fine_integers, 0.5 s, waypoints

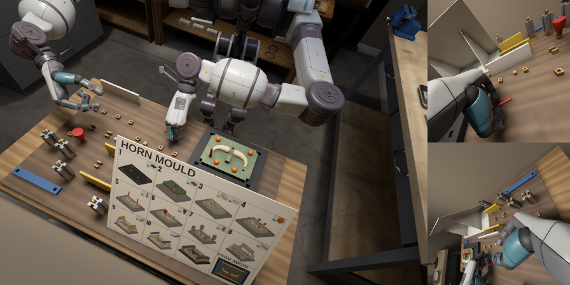R 695 -427 958, -8 98 -17, 76 -4 -65, 9, tips 22 37 153, 24 79 154, 8 54 93. L 664 -180 817, 5 -1 -100, -100 -2 -5, 9, tips 24 -37 133, 26 -79 135, 9 -54 93. Base. Camera 1135 -41 1494, -57 1 -82, -16 98 13
69456,-42686,95762,-15792,-8052,-5638,910,2157,3704,15337,2362,7871,15436,836,5436,9310,66412,-18007,81681,-22283,21777,-678,866,2413,-3749,13299,2632,-7872,13545,853,-5438,9337,0,0,0

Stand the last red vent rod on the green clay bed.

69442,-42619,95763,-15792,-8050,-5635,948,2168,3679,15342,2329,7904,15470,809,5427,9349,66412,-18007,81081,-22147,21937,-658,271,2403,-4155,13297,2632,-7372,13545,852,-5447,9378,-39,29,0
